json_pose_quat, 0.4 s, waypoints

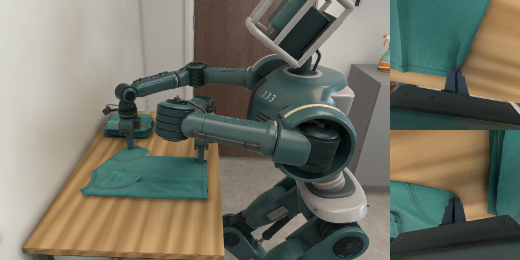R 562 -193 774, 0 2 -100, -1 -100 -2, 3. L 293 -109 774, 0 -1 -100, 1 -100 1, 3. Base. Camera 284 825 1373, 3 -89 -46, -100 -4 1
{"right": {"position": [0.562, -0.193, 0.774], "rotation": [0.008, -1.000, 0.003, 0.002], "gripper": 0.003}, "left": {"position": [0.293, -0.109, 0.774], "rotation": [0.003, 1.000, 0.004, 0.002], "gripper": 0.003}, "base": [0.000, 0.000, 0.000]}

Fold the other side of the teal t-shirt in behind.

{"right": {"position": [0.562, -0.191, 0.774], "rotation": [0.007, -1.000, 0.002, 0.006], "gripper": 0.000}, "left": {"position": [0.293, -0.107, 0.772], "rotation": [0.001, 1.000, 0.003, 0.000], "gripper": 0.006}}
